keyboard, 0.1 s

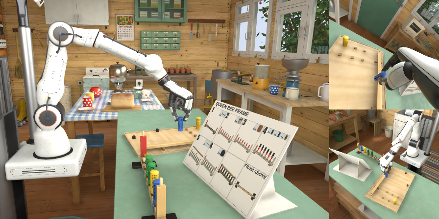R 83 344 1286, 1 100 1, 100 -1 -6, 7, tips 21 45 176, 22 86 178, 10 62 90, -14 59 81, -31 60 73. Base. Camera 486, 0 23 97, 100 -1 0

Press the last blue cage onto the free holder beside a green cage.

> a9 r3 s21 x7 middle -1 1 -1 little -1 0 -1
